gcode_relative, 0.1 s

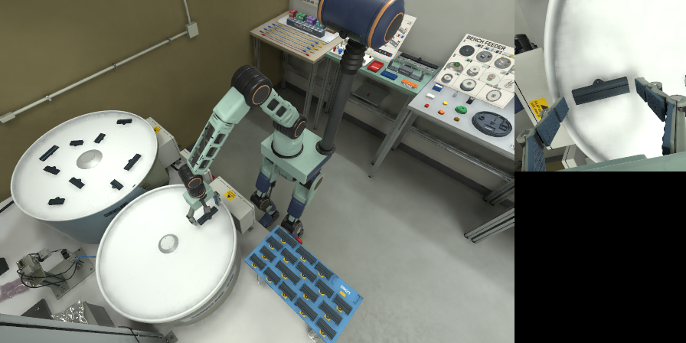R 489 -52 40, 0 0 -100, 100 1 0, 112. Base. Camera 657 446 1011, -40 -41 -82, -70 72 -3

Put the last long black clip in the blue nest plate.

G91 G1 X0.0 Y0.1 Z-4.4 A0.0 B0.0 C0.0 S112.3
